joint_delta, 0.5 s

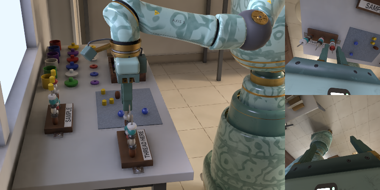R joints 2 120 20 136 -88 90 -157, 334 -307 276, 0 0 -100, 0 -100 0, 110. L joints 55 54 -25 69 104 -129 50, 521 526 106, 1 0 -100, 12 -99 0, 26. Torso joints 282. Camera 501 1329 520, -2 -90 -44, -100 2 -1

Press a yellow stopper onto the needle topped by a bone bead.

R501500500500500500500500 L536513487517560437556500
